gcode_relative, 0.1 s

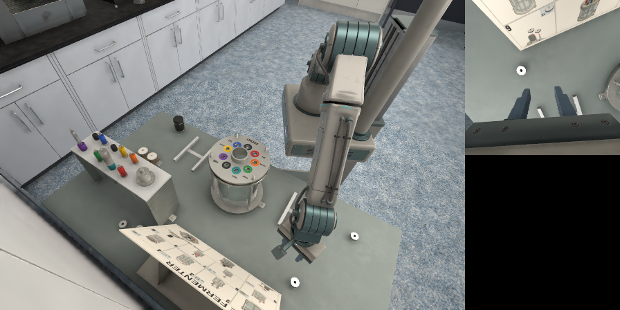R 167 562 144, 0 0 -100, 71 -70 0, 42. Base. Camera 338 800 840, 3 -64 -77, -100 -9 3

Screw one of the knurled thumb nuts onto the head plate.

G91 G1 X-8.2 Y13.1 Z-15.8 A0.0 B0.0 C4.3 S41.8
